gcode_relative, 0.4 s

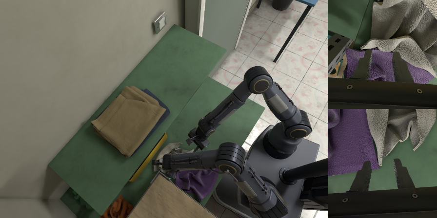R 463 72 860, 15 34 -93, 92 -40 0, 37. L 501 234 854, -4 -1 -100, 20 -98 0, 34. Base. Camera 374 346 2070, 26 -31 -91, -88 -47 -10

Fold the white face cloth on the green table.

T1 G91 G1 X0.6 Y5.8 Z-7.7 A-0.6 B0.0 C-1.2 S34.4
T2 G91 G1 X3.3 Y3.7 Z-5.3 A-0.9 B6.0 C-10.8 S33.8
